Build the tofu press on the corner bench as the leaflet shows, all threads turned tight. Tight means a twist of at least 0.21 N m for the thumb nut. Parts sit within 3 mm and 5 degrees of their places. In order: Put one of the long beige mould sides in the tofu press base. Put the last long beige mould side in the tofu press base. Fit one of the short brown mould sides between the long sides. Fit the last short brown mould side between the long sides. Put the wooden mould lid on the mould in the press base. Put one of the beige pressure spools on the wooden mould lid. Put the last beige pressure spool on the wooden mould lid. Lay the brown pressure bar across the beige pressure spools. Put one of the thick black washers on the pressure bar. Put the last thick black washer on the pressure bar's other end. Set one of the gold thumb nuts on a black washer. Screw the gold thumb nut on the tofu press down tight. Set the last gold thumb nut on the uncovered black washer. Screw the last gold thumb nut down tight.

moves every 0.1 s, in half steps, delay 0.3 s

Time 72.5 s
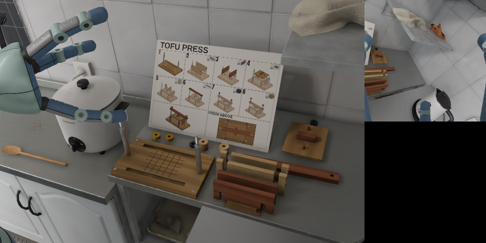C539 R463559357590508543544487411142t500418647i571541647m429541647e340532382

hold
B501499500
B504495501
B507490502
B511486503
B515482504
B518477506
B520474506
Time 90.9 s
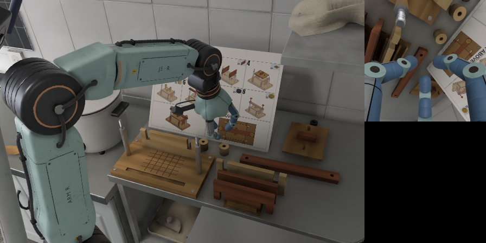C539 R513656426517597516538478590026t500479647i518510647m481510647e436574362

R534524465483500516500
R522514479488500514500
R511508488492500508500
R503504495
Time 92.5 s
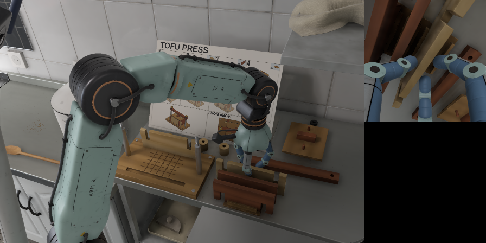C539 R530674410500600500541500591026t500479647i518510647m481510647e457580374

Rt500506500i495498500m505498500
hold
Rt500506500i495498500m505498500
Rt500502499i499499499m501499499
Rt500511495i487492493m512492493
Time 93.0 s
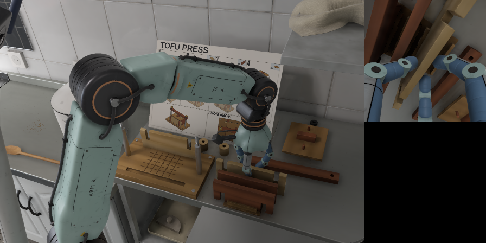C539 R530674410500600500541500591022t500482647i517509647m483510647e457580374

Rt500519489i477485484m522486484
R500486500t500523486i475483481m525484481
R500460500t500524485i483485486m517485486
R494432499501498496500t500523487i486485488m514485489
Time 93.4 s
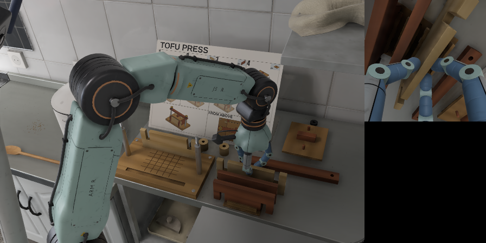C539 R530674410500600500541500591012t500484647i510508645m489508645e457580374

R483412496500496494500i486484488
R459412490499494489500t500522487i482486485m517486486
R434426485498492483500
R410450487499492481500t500521488i483487486m516487487
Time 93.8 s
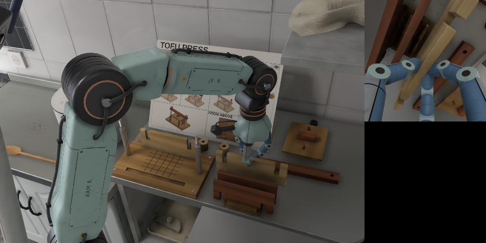C539 R529664410502600500540499592006t500485646i506507643m494507642e454579373

R398474497500494485500i484487487m516487488
R395496506500498494500m515487488
R397512515t500520489i484487488
R397522523501502504500i485487488
